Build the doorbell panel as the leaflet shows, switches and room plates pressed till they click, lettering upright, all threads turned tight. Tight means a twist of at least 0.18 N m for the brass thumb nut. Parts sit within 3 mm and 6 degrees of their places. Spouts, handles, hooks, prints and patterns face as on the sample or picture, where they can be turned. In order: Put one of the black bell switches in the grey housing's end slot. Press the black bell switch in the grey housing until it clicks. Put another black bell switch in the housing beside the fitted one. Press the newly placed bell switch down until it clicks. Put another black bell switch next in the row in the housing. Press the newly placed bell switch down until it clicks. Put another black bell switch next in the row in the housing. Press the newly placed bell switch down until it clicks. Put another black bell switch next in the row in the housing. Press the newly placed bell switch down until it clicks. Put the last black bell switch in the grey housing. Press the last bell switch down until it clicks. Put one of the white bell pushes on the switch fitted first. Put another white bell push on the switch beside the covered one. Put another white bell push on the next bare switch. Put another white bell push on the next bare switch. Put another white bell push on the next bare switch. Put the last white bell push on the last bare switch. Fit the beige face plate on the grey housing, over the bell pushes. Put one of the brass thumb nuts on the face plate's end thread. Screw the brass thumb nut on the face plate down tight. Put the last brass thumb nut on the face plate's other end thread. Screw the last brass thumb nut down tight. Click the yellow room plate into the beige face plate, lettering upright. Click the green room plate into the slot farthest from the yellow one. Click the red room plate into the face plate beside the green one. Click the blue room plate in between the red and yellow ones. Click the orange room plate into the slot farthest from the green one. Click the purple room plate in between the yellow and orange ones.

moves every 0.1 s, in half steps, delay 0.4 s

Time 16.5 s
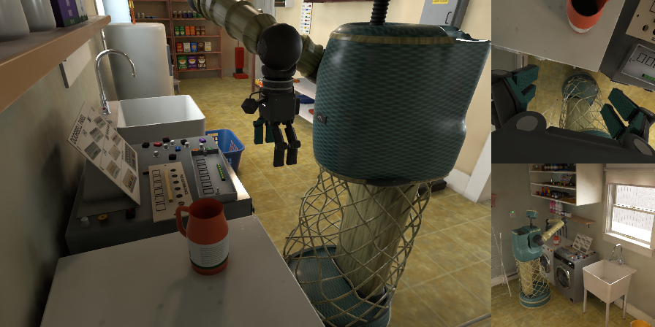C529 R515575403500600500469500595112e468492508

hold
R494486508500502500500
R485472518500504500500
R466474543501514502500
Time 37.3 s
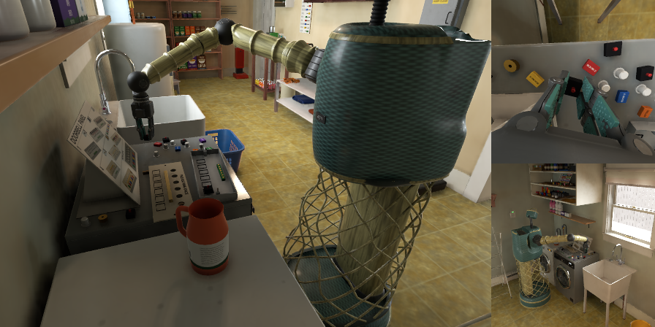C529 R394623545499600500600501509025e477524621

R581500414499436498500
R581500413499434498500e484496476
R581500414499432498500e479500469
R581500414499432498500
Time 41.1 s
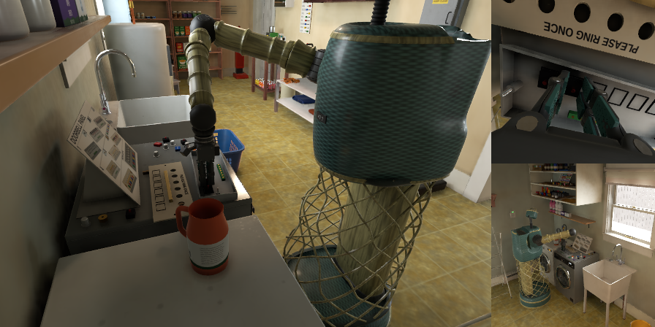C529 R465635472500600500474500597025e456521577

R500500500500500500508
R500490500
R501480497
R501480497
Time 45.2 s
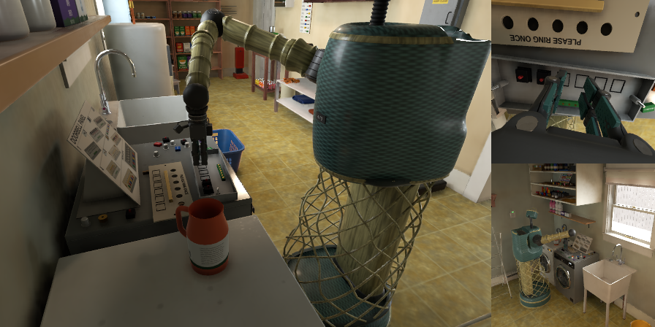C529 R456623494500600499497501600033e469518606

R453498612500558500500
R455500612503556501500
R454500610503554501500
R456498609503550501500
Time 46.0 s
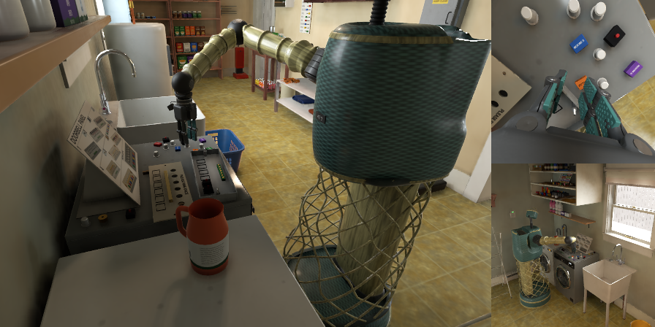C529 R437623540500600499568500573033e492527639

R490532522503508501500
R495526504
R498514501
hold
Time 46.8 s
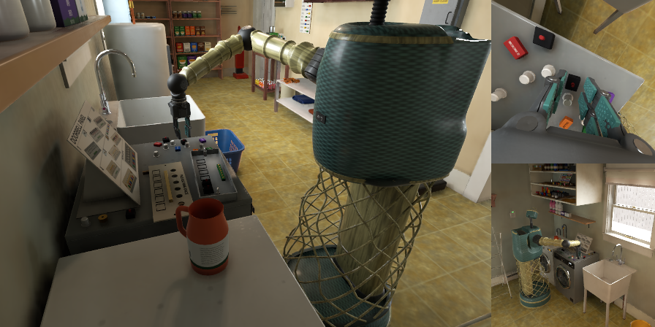C529 R427630565500600500588500548033e502534649

R502500499
hold
hold
hold
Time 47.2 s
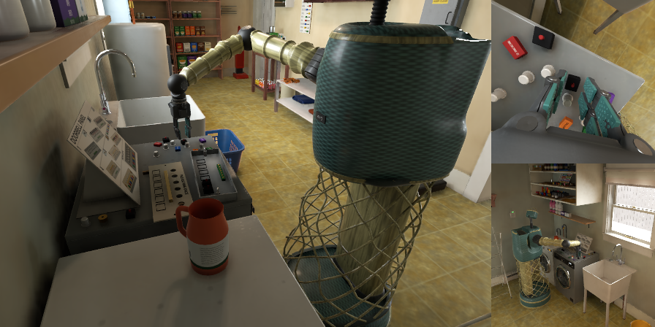C529 R427631565500600500588500548033e502534649

R503508497
R504516494
R504522494e495508497
R501524496e496512499
R501520497e495506497
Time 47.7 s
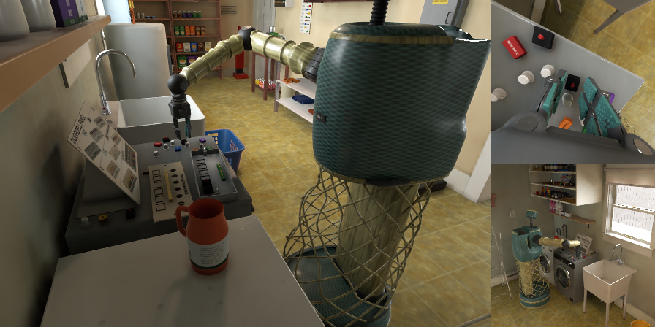C529 R427631565500600500588500548033e502534649

R500512500
hold
hold
R501498497
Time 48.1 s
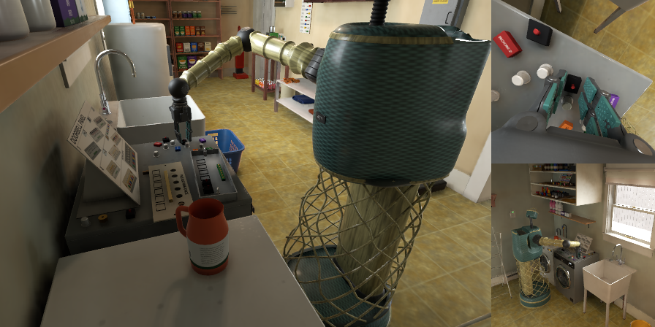C529 R428635564500600500588500548033e501536648

hold
R501498497500500500467
hold
hold
R500500500
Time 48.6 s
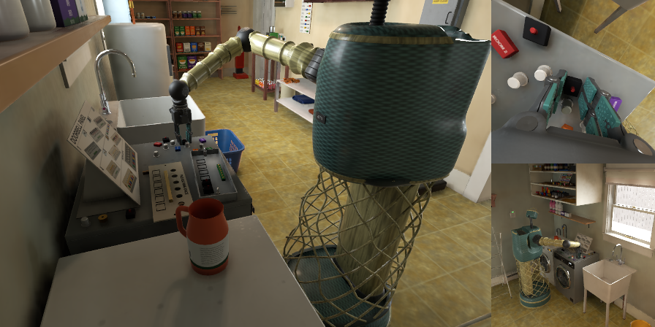C529 R428637564500600500588500548033e500536648

hold
hold
R502496499
R501480497
R504462492500498500500
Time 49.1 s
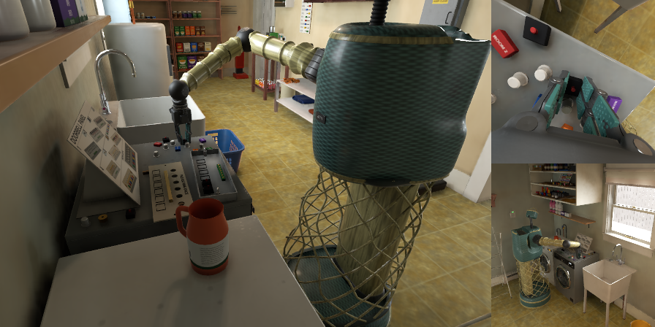C529 R428637564500600500588500548025e500536648

R513442468500490500500
R525436441500482500500
R537452412500470500500
R545478393500456500500
R547492386499446498500e441470443
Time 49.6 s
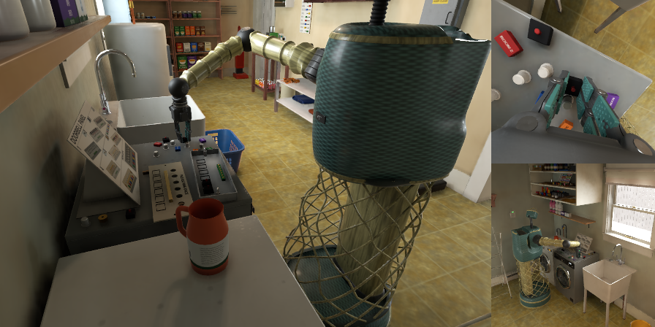C529 R428633563500600500587500549025e502535649

R550498383499440498500e436472435
R552502382499436498500e434474427
R550500383497434499500e436472420
R549500381497434499500e436472414
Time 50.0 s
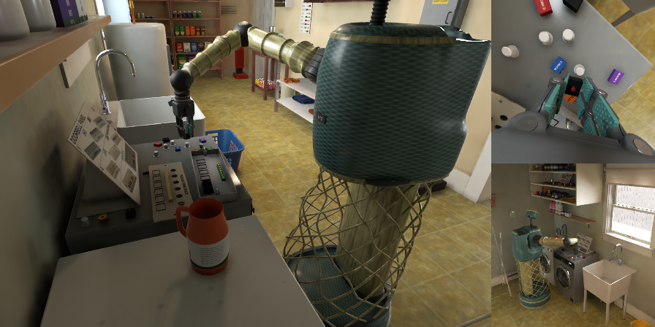C529 R435623546499600500574500567025e496528643

R550500383497436499500e438476407
R550500383499440498500e439480402
R549502385499446498500
R545512395498456501500
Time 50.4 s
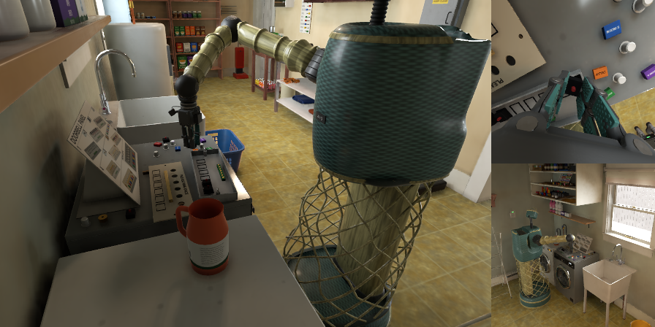C529 R447623518500600500529500596025e478520621

R540524409498466501500
R524536444497480499500
R508542479497492499500
R501534497
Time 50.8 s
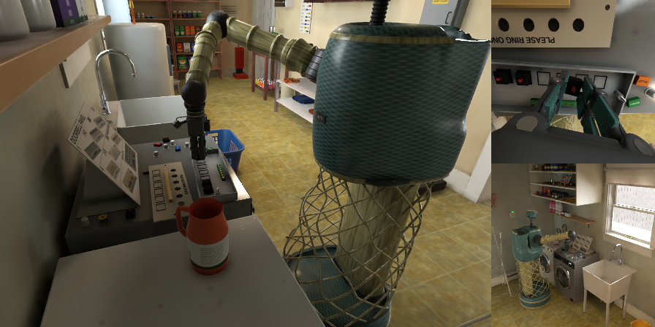C529 R458623493500600501487499599025e465516599

R499518503
R500506500
hold
hold
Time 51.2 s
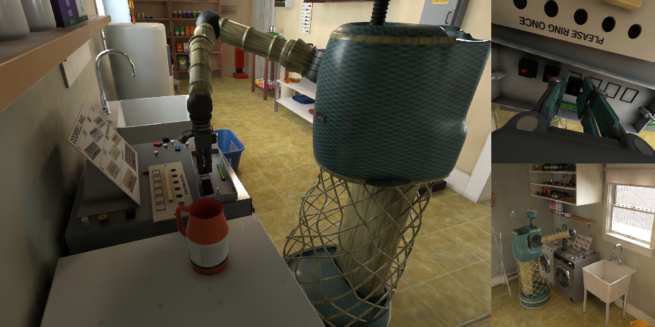C529 R462630483500600500474500597025e461518590

R500500500
hold
R500500500
hold
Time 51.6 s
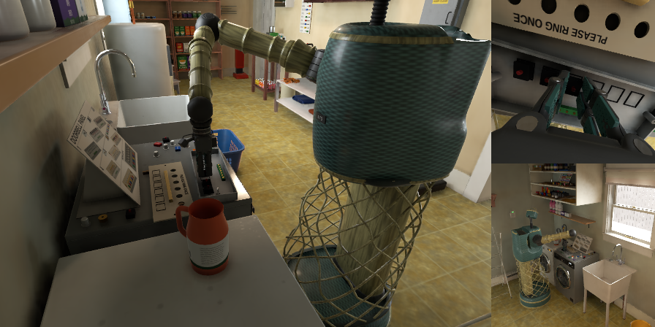C529 R462632483500600500474500597025e460520589

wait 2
R503504497
R503510497
R502512499
R500512500
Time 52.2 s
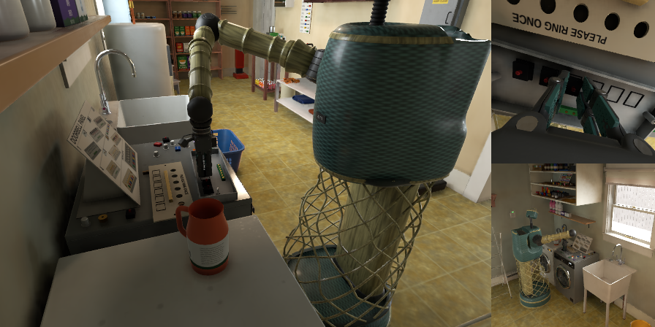C529 R462632484500600500474500597025e460520589

R502514499
R502518499e495516497
R500520500
R500524500
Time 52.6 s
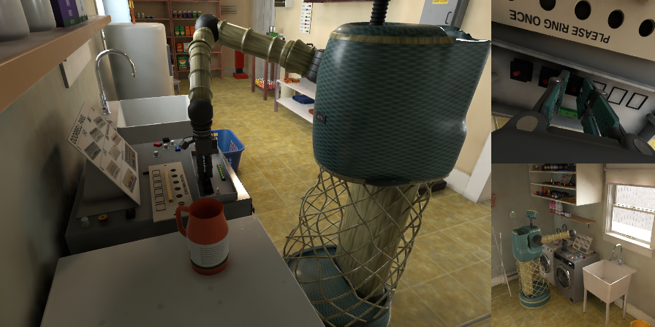C529 R463635483500600500474500597025e459520589

R500514500
R500504500
R500502500
hold
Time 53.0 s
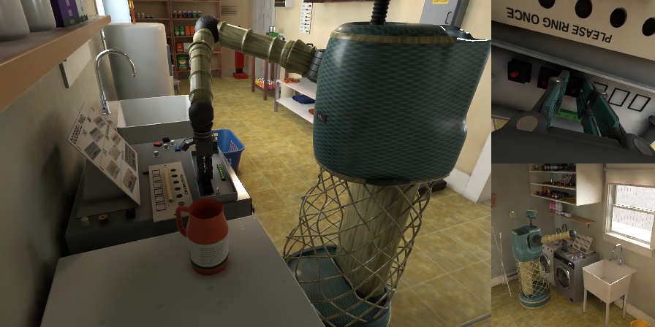C529 R463636483500600500474500597025e459522588

hold
R500498500500500500510
R500494500500500500508
R502486499
R502480499
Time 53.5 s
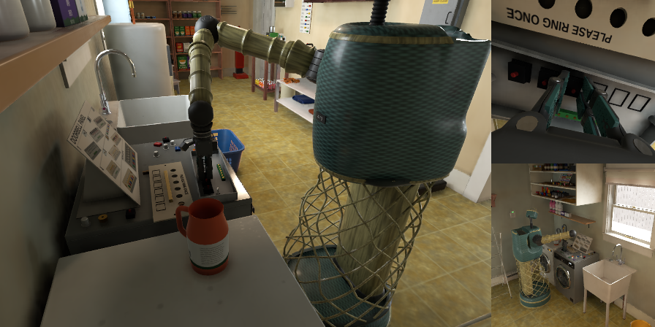C529 R463636483500600500474500597025e459522589

R500482500
R500488500
hold
hold
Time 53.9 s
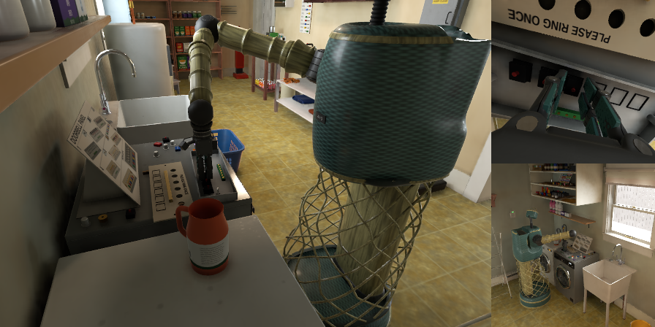C529 R463634483500600500474500597033e459521589

hold
hold
hold
hold
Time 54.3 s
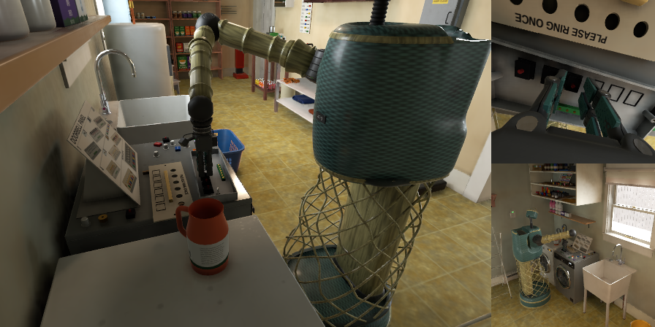C529 R463632483500600500474500597033e460519590

hold
R499500498500500500477
hold
R500500500
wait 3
R500502500
R500506500
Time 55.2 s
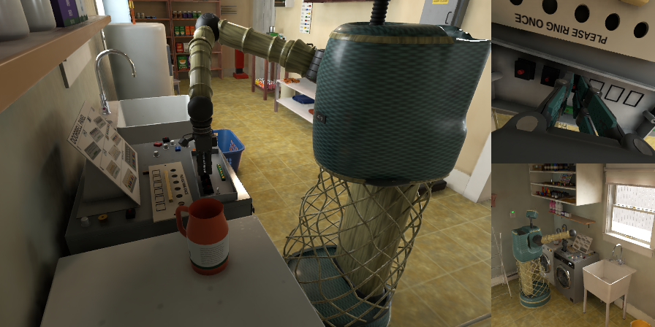C529 R462632483500600500474500597010e460520590

R502512499
R501518497
R499524498
R500534500
R500540500
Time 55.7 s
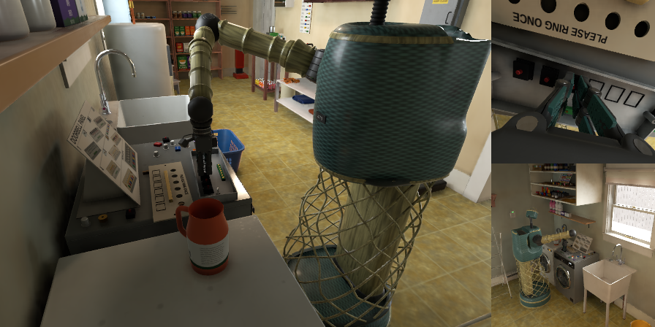C529 R463633484500600500474500597010e460520590

R500542500
R499530498
R499512498
R499504498
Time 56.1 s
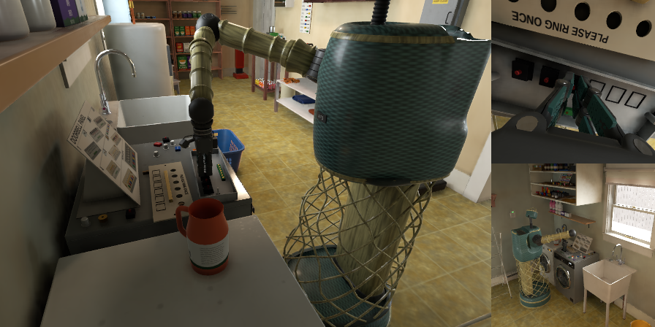C529 R463633484499600499474500597010e460520589

R499502498
R500502500
hold
R500502500
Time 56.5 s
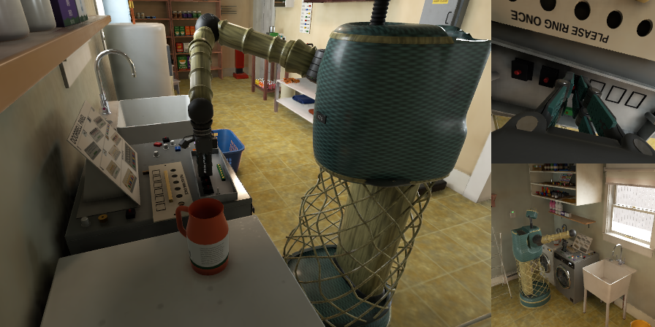C529 R463633483500600500474500597010e460520589

R500498500500500500523e501504502
R500492500e502502506
R500480500
R500468500
R490462516502508499500
R470460543502524499500
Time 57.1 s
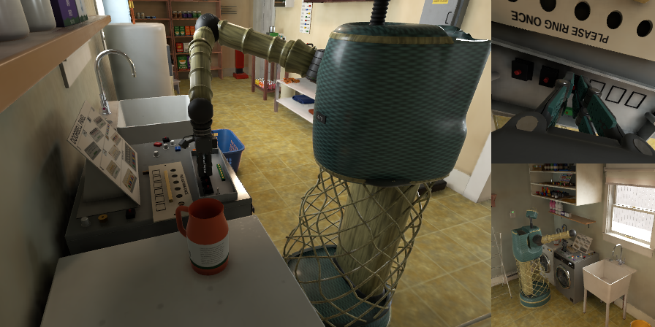C529 R463633484500600500474501597016e460520590

R452468571500544500500
R444486586500562500500
R442496586501572502500e539512575
R446500579501576502500e536516566
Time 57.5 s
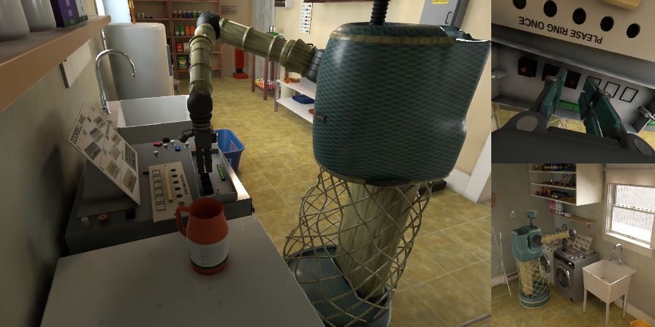C529 R462627485500600500476500597033e462517592

R452500571500574500500e533512556
R455500567502576499500e528512548
R458500564503576501500e526512542
R459500562501574502500e527508537
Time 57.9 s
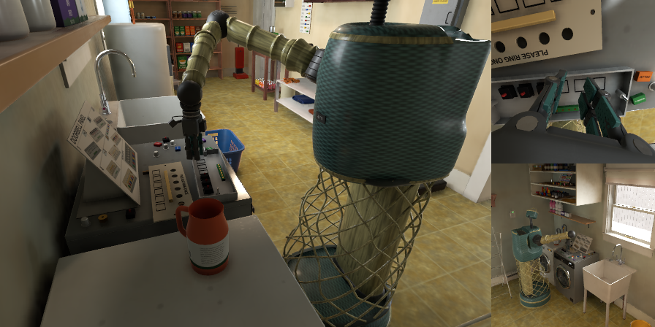C529 R450623502500600500519500598033e470517609

R459500562501574502500e530504539
R460498559503574501500e526504534
R460500559503576501500
R460500559501574502500
